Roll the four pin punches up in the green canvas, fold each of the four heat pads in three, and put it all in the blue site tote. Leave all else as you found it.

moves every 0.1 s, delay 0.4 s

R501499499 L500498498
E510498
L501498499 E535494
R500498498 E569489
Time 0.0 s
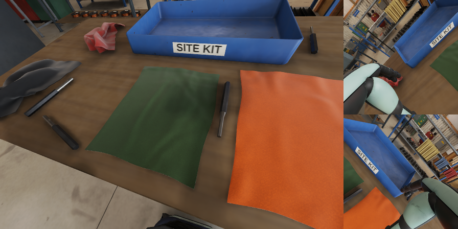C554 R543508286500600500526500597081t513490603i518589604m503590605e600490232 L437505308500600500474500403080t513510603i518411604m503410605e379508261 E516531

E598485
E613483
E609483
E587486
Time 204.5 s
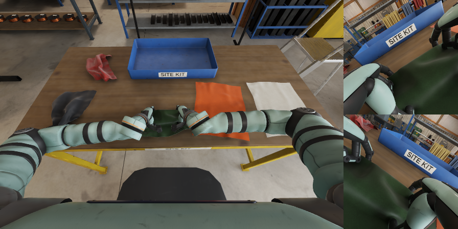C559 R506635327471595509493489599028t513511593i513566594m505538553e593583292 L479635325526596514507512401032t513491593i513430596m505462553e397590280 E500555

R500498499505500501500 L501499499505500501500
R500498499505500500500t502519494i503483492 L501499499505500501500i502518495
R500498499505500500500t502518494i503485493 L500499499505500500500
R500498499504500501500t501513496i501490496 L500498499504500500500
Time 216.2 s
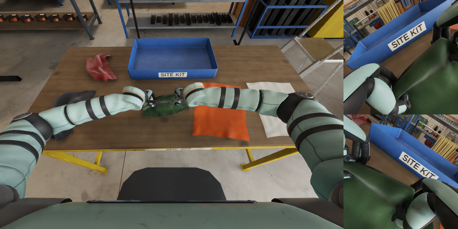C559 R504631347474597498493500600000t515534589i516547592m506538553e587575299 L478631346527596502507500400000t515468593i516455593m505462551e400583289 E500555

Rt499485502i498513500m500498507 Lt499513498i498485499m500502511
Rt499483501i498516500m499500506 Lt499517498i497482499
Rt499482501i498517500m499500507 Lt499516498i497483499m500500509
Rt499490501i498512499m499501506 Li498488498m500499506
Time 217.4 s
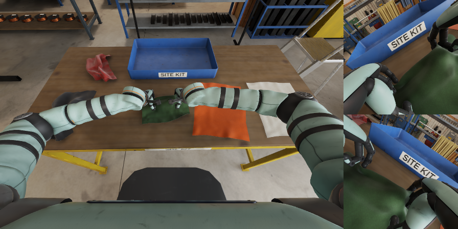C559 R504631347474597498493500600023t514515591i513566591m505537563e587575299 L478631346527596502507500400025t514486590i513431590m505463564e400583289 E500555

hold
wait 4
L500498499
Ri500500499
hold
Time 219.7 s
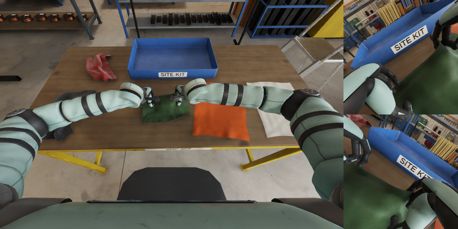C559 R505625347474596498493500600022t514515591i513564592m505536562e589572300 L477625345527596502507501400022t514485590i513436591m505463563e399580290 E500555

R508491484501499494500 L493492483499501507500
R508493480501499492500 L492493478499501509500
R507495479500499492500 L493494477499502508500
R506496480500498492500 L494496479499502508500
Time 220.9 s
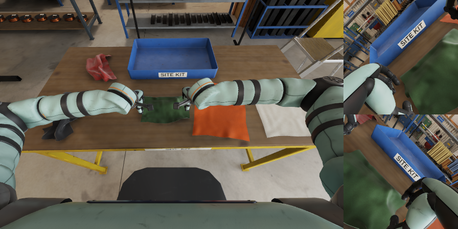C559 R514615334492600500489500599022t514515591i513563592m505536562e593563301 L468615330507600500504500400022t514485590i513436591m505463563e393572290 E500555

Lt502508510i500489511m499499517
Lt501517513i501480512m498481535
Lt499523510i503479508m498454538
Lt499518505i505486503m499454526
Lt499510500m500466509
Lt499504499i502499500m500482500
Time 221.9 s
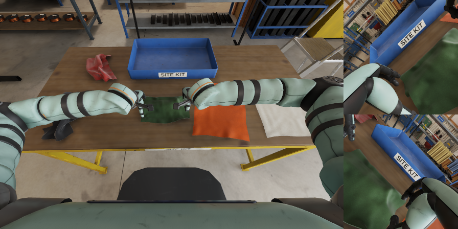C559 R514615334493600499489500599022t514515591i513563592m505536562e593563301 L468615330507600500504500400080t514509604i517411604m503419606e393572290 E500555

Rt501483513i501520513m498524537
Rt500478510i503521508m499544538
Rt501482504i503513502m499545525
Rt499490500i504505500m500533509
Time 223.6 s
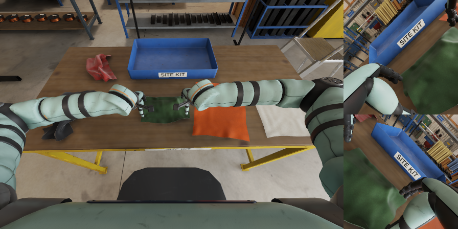C559 R514617333493600499490500599071t513497605i517580606m504581605e593563301 L468617330507600500504500400065t513499604i517422606m503418605e393573289 E500555

R502505496500502500500t501513498i500493499m500497499 L501505498500501500500t500497500i500505500m500505500
R502505496t500502500i500496500m500496500 L501505498t500501500
R501505496500501500500t500503500m500495500 L501505498t500493499i500504499m500502499
R501505496500501500500t499500500i500498500m500496500e499502500 L501505498t500499500i500501500m500502500
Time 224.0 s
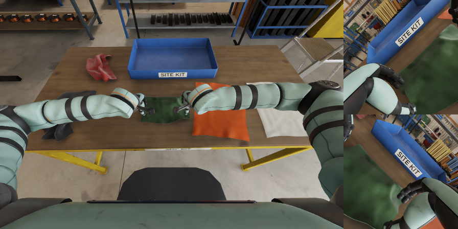C559 R514619332493600499492500600045t513510605i517567606m504567605e593566300 L469620330507600500504500400038t513484604i517433605m503433605e393575289 E500555

R502505496500502500500t500509499i500494499e499502500 L501505498t500494499i500505499
R502505496t501520495i500487497m500495499e499504499 L501505498t501485496i500510498m500506499
R501506496500501500500t500501500i500498500m500499500e500505498 L501505498t500501500i500499500m500501500
R501505496500501500500t500494501i500504501e499504498 L501504498
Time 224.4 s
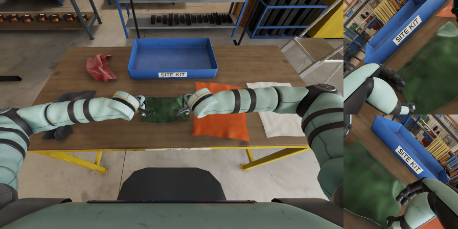C559 R515622330493600499494500600033t513517604i517562605m504563605e593568299 L469622329507600500503500400031t513482604i517439605m503438605e394576288 E500555

R501504497 L501504498
R501503497500501500500 L501504498500501500500t500505501
R501502497 L501502498
R500501498 L500501499
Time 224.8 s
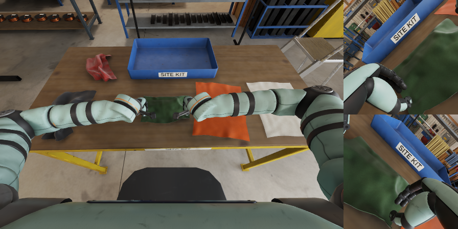C559 R515625329493600499496500600014t513529602i517553604m504559604e593569299 L469625329507600500503500400014t513472602i517447604m503443604e394578287 E500555

L500500499
hold
hold
R501501499501501500500 L501500499
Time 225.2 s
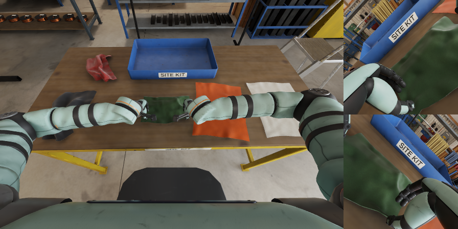C559 R516628328493600499498500600029t513518604i517560605m504560605e593571298 L470628329507600500502500400027t513481604i517440605m503441605e394579287 E500555

R501503499 L501502499
R500504499 L500503499501500501500
R500505498 L500504499
R500505498 L501505499501500501500
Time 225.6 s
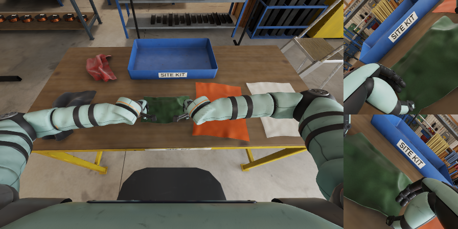C559 R516628328493600500498500600030t513518604i517560605m504560605e593571298 L470628329507600500502500400027t513481604i517440605m503441605e394579287 E500555

R500505499500500499500 L501506498501500502500
R500505499 L500505498e503501502
R500504498 L500504499
R500503498 L500502499500500501500
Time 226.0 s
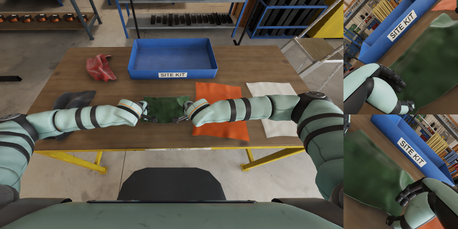C559 R516631328493600500499500600030t513518604i517560605m504560605e593573298 L470630329506600501502501400027t513481604i517440605m503441605e395581286 E500555

R500501499 L500501499
R500500499
hold
hold
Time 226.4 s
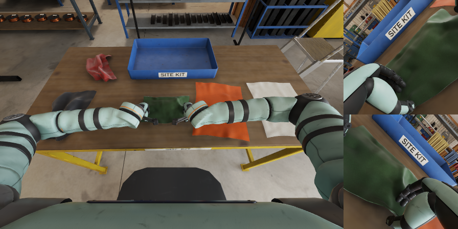C559 R516633328494600500499500600030t513518604i517560605m504560605e592574297 L470633328504600501502501400027t513481604i517440605m503441605e396582286 E500555

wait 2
R500499499 L501499499
R500500499 L501500499
R500501499 L500500499
R500501499
R500501499 L500499499
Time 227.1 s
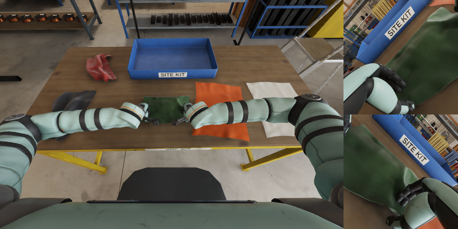C559 R516634328494600500499500600030t513518604i517560605m504560605e592575297 L470633328503600501502501400027t513481604i517440605m503441605e396582286 E500555

Rm500501501 L500500499
hold
Ri501501500 L500500499
hold
Rm500501502 L500501499
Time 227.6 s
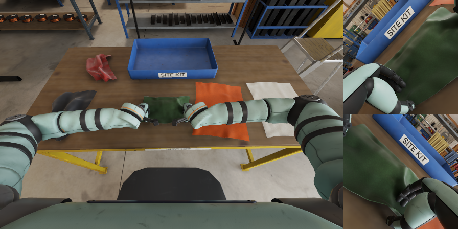C559 R515634328494600500499500600029t513518604i517560605m504560604e592575297 L470634328503600501502501400027t513481604i517440605m503441605e396582287 E500555

hold
Rm500502502
hold
Lm500499500
hold
Lt499501501m500499501
R500501499t500505500i499495500m500496500 L500500499t500496500i500504500m500504500
Rm500495500
Ri500495500 Lt500495500m500505500
R500500498t500504500i500495500m500496500 Li500504500m500505500
Rt500504500i500495500m500496501 Lt500496500i500504500m500505500
Ri500495500m500496501 Lt500496500m500505500
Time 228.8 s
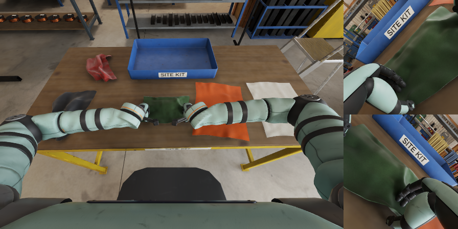C559 R515634328494600501499499600029t513519604i518560605m504560605e591575297 L470634329503600501502501400026t513480605i517441605m503441605e396582287 E500555

R500500499500500500500t500503500i500494500m500496501 Lt500495500i500504500m500505500
Rt500504500i500494500m500496500 Lt500495500i500504500m500505500
Ri500494500m500495500 Lt500495500i500504500m500505500
Rt500504500i500494500m500495500 Lt500495500i500504500m500505500
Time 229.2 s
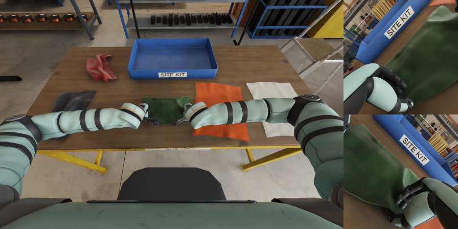C559 R515634328494600500499499600017t513524604i518554606m504554605e591575297 L470634328503600501502501400017t513477605i517446605m503447605e396582287 E500555

Rt499504500i500494499 Lt500494500i500504500m500505500
Rt499505500i500493498m500496500 Lt500494500i500504501m500506500
R501501499t499505500i500494498m500496500 L500500500t500493499i500505500m500506499
Rt500506500m500496500 Lt500492499i500506499m500506499
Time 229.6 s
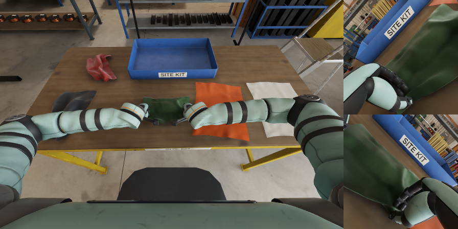C559 R515634328494600501499499600007t513528604i518547606m504548605e591575297 L470634328503600501502501400008t513472605i517450605m503452605e396582287 E500555

Rt500503499m500496500 Lt500492499i500507498
R501501499t500502499m500495500 Lt500497499
Rt500504499i499498499m500499500 Li500506498
Rt501517495i499494497m500497498 Lt501484494i499509496m501505497
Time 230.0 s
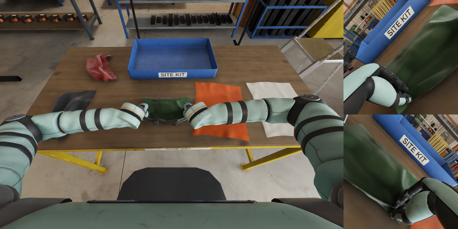C559 R515634328494600501498499600000t513530605i518542605m504544605e591575297 L470634328503600501502501400000t513468605i517454606m503458606e396582287 E500555

R501500498t503528489i498487494m500495496 Lt502472488i498515493m501508495
Rt504535482i498481490m501491494 Lt504464481i497521489m502511493
R500500500
R500501501 L500500500m502508495
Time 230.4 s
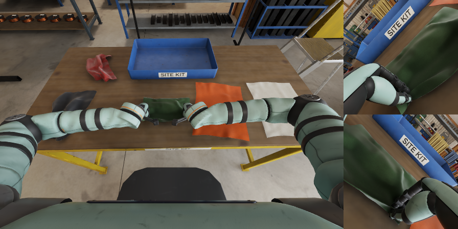C559 R515634328494600501498499600000t513529605i518541605m504541605e592575297 L470634329504600501502501400000t513469606i518456606m503460606e396582287 E500555

Ri498479489m502492496 L500501501
L500501502
R501501501 L500500502m501508495
R500501502
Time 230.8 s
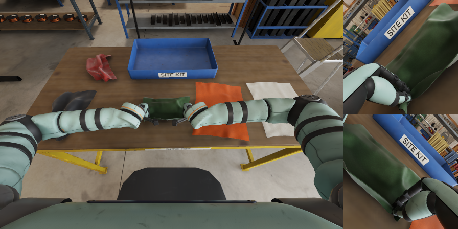C559 R515634328494600500499500600000t512536604i518542605m502540604e592575297 L470634329503600501502501400000t513467605i519456606m503463604e396582287 E500555

L500500502
R500500501
L500500502
R500501501
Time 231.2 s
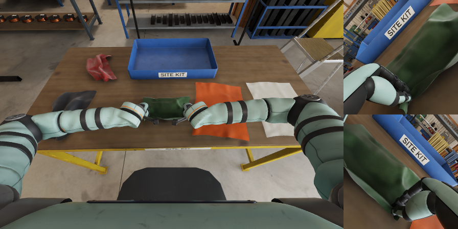C559 R515634329494600500498500600000t513536604i518542605m506540604e591575297 L470634329503600501502501400000t513467605i518456606m504463604e396582287 E500555

R500501501 L501500501
hold
L500501500
hold
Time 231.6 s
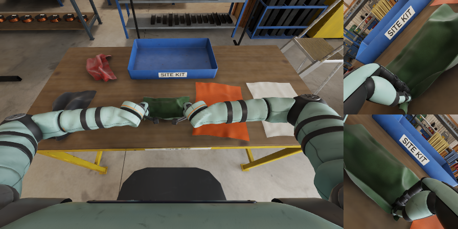C559 R515634329494600500499500600000t513536604i518542605m506540604e591575297 L470634330504600501502501400000t513467605i518456606m504463604e396582287 E500555

L500500500
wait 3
R501498499 L500498500
R501496499 L500495499
R500492498 L500491499
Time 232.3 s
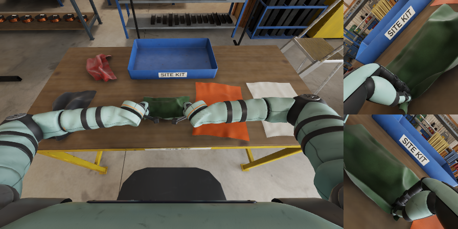C559 R515634330494600500499500600000t514535605i518542605m506540604e591575298 L470634331504600501502501400000t513467605i518456606m504463604e397582287 E500555

R500489497500499500500 L500489498
R500489497 L500489498
R500489497 L500489498
R501489497 L500490499500499500500
R501489498 L500491499
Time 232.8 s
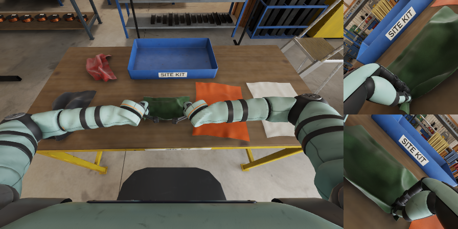C559 R516633329494600500499500600000t513535605i518542605m506540604e592574297 L470632330504600501502501400000t513467605i518456606m504463604e396581287 E500555

R500489498 L501491499
R500489497 L500491499
R500489497 L500491498
R500489497 L500492498
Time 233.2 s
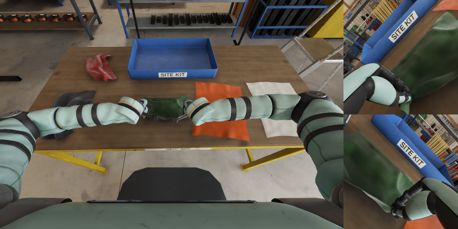C559 R516628328494600500498500600000t514535605i518542605m506540604e593572298 L470628330504600502502501400000t513467605i518456606m504463604e396580288 E500555

R500490498 L500493498
R500492498 L501494499
R500493498 L501496499
R501495499 L500497499
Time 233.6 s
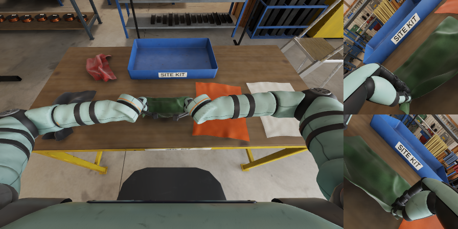C559 R516624327494600500498500600000t514535605i518542605m506540604e593570298 L470625330504600501503501400000t513467605i518456606m504463604e396578289 E500555

R501497499 L500497499
hold
hold
hold
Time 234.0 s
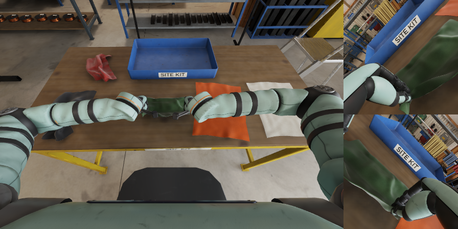C559 R516621327494600500498500600000t514535605i518542605m506540604e593568299 L470623330504600501503501400000t513467605i518456606m504463604e396578289 E500555

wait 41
R500497500 L500497500
R500494502 L500495501
R500492503 L500492502
R499491503 L500491503500501500500
R499490504 L500490503
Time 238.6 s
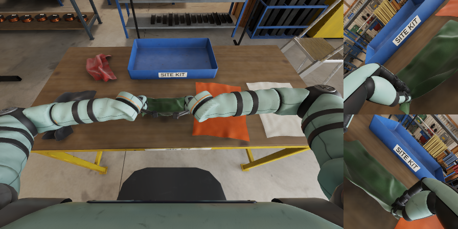C559 R516620327494600500498500600000t514535604i518542605m506540604e593568299 L470622330504600501503501400000t513467605i518456606m504463604e396577289 E500555

R500490504 L500490502
R500490503 L500490501
R500490502 L500490501
R500490501e500491503 L500490501
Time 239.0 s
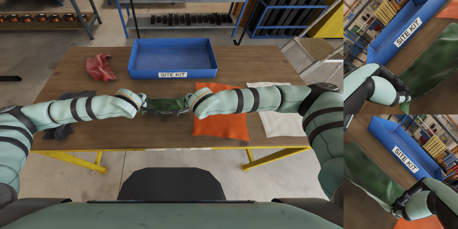C559 R516618328494600500498500600000t514535604i518542605m506540604e593566300 L470620331504600501502501400000t513467605i518456606m504463604e395576290 E500555

R500489501 L500490500
R500489501 L500489500
R500489501 L500489500
R500491500 L500490500
